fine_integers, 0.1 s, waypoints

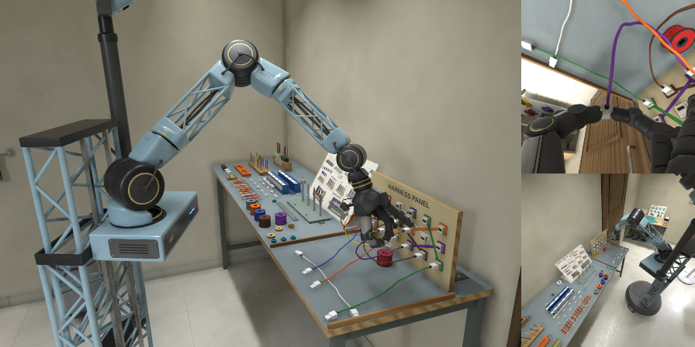R 789 81 169, 36 -24 -90, 62 79 4, 11, tips 0 -21 157, 30 126 155, 0 14 160, -30 123 158. Base. Camera 555 -997 719, -12 95 -29, 99 11 -4
78918,8084,16927,8951,25582,-1500,1137,0,-2109,15675,3034,12615,15540,0,1358,15979,-3034,12328,15831,0,0,0

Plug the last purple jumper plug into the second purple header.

83597,8481,16892,3200,26831,-32,8,0,-1051,15142,3034,12671,15497,0,-622,14768,-3034,12583,15594,-15,0,0
